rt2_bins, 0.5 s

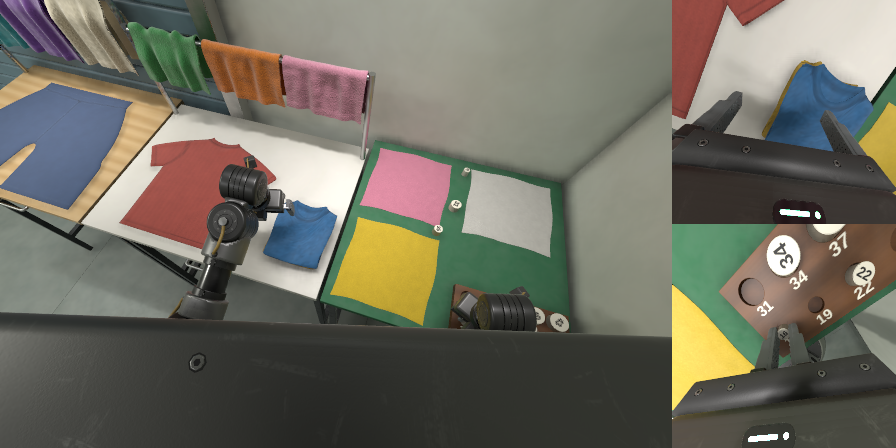R 248 -313 839, 11 -10 -99, -67 -74 0, 15. L 505 195 903, 29 0 -96, 0 -100 0, 110. Base. Camera 115 2 1563, 48 2 -88, 4 -100 0

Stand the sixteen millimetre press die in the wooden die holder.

0 128 128 126 128 128 128 195 128 128 128 128 128 128 0 128 128 128
